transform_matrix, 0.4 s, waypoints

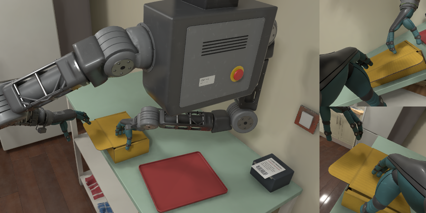R 286 138 93, 10 23 -97, 99 3 11, 80, tips 15 0 124, 21 94 126, 4 95 125, -13 95 122. L 401 295 118, 1 -43 -90, -20 89 -42, 94, tips 15 8 124, 21 -101 125, 4 -102 125, -12 -102 122. Base. Camera -599 487 865, 73 -43 -53, -48 -87 5
right matrix: -0.050 0.993 0.104 0.286 0.974 0.025 0.226 0.138 0.222 0.113 -0.969 0.093; gripper: 0.080; thumb: 0.015 0.000 0.124; index: 0.021 0.094 0.126; middle: 0.004 0.095 0.125; ring: -0.013 0.095 0.122
left matrix: -0.979 -0.202 0.009 0.401 -0.187 0.885 -0.426 0.295 0.078 -0.419 -0.905 0.118; gripper: 0.094; thumb: 0.015 0.008 0.124; index: 0.021 -0.101 0.125; middle: 0.004 -0.102 0.125; ring: -0.012 -0.102 0.122
base: 0.000 0.000 0.000

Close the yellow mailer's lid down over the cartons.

right matrix: -0.050 0.994 0.101 0.285 0.974 0.025 0.226 0.138 0.222 0.110 -0.969 0.093; gripper: 0.079; index: 0.021 0.093 0.126; middle: 0.004 0.092 0.125
left matrix: -0.992 -0.113 0.052 0.389 -0.124 0.917 -0.378 0.290 -0.005 -0.382 -0.924 0.102; gripper: 0.095; index: 0.021 -0.101 0.126; middle: 0.004 -0.101 0.126
